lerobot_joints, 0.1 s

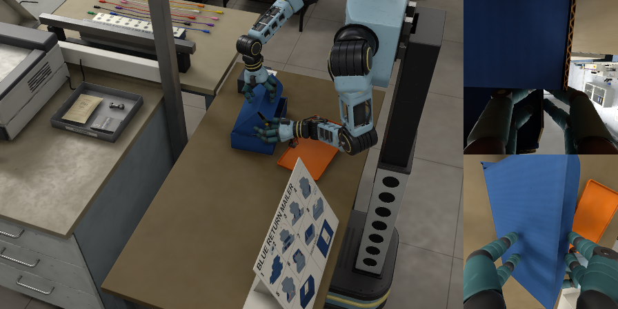R joints 63 19 -95 82 77 -79 -120, 401 -47 172, -20 -1 -98, -98 -7 20, 67, tips 18 -39 131, 19 43 131, -19 43 131, -19 -39 131. L joints -15 4 -47 70 -107 -56 33, 379 61 107, 97 10 -21, -11 99 -4, 0, tips 19 4 129, 19 -6 130, -19 -7 130, -19 7 131. Torso joints 922. Base. Camera -50 1432 1491, 25 -64 -72, -94 -33 -4
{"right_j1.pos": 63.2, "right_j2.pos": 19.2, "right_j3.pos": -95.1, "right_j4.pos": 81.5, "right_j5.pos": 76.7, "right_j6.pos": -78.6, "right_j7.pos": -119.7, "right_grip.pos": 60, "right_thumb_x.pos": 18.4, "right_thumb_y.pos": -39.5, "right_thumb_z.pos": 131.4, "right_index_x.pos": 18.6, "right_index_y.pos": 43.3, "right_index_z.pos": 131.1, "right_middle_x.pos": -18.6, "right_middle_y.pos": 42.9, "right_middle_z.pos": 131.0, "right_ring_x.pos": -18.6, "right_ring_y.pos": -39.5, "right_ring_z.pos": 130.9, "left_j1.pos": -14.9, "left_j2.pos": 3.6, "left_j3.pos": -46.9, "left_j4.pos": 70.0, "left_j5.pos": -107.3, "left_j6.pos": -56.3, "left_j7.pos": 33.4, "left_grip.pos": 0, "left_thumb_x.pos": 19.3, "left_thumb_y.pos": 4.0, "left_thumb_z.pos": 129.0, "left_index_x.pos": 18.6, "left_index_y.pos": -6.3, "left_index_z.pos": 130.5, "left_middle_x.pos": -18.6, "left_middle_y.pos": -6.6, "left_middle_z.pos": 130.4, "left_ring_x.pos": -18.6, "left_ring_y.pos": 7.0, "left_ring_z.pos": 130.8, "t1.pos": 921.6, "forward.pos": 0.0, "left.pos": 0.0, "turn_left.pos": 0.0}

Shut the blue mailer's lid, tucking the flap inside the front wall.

{"right_j1.pos": 62.9, "right_j2.pos": 19.3, "right_j3.pos": -95.4, "right_j4.pos": 81.6, "right_j5.pos": 75.7, "right_j6.pos": -77.7, "right_j7.pos": -119.2, "right_grip.pos": 46, "right_thumb_x.pos": 18.4, "right_thumb_y.pos": -39.4, "right_thumb_z.pos": 131.5, "right_index_x.pos": 18.6, "right_index_y.pos": 34.9, "right_index_z.pos": 131.5, "right_middle_x.pos": -18.6, "right_middle_y.pos": 35.0, "right_middle_z.pos": 131.5, "right_ring_x.pos": -18.6, "right_ring_y.pos": -40.3, "right_ring_z.pos": 130.8, "left_j1.pos": -15.1, "left_j2.pos": 4.0, "left_j3.pos": -47.0, "left_j4.pos": 70.8, "left_j5.pos": -107.3, "left_j6.pos": -55.7, "left_j7.pos": 32.6, "left_grip.pos": 0, "left_thumb_x.pos": 19.3, "left_thumb_y.pos": 4.6, "left_thumb_z.pos": 129.0, "left_index_x.pos": 18.6, "left_index_y.pos": -6.8, "left_index_z.pos": 130.5, "left_middle_x.pos": -18.6, "left_middle_y.pos": -7.2, "left_middle_z.pos": 130.4, "left_ring_x.pos": -18.6, "left_ring_y.pos": 7.6, "left_ring_z.pos": 130.9, "t1.pos": 921.5, "forward.pos": 0.0, "left.pos": -0.1, "turn_left.pos": 0.0}
